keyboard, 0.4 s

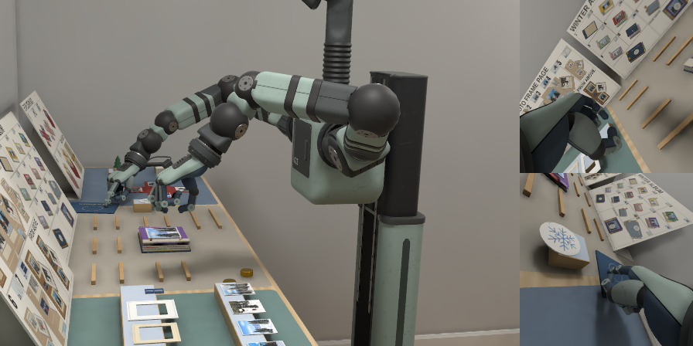R -364 470 1870, -9 99 -11, -60 -14 -79, 0, tips 27 66 79, 24 97 100, 4 34 54, -8 31 49. L -149 334 1272, -1 100 0, 98 1 22, 9, tips 15 -24 91, 15 -55 92, 5 -37 62, -8 -34 55. Base. Camera 469, 1 19 98, 100 -3 0

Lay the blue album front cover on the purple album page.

R> d11 f1 w3 index 0 -3 1 L> x1
